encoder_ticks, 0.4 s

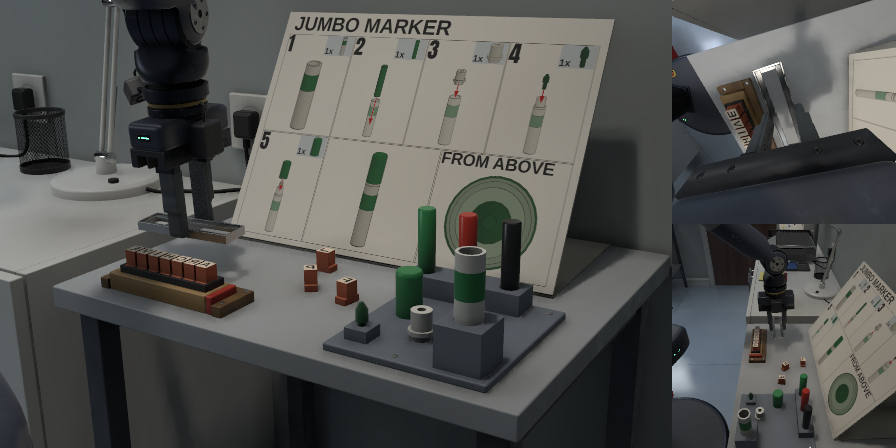R joints -38 42 87 -2 48 -77, 439 287 60, 5 1 -100, 90 44 5, 33. Torso joints 471. Base. Camera 58 -608 345, 51 81 -29, 84 -54 -2
1619,2523,3040,2028,2597,1171,33,471,0,0,2048

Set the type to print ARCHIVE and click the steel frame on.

1614,2391,3251,1951,2436,1260,21,471,0,0,2048
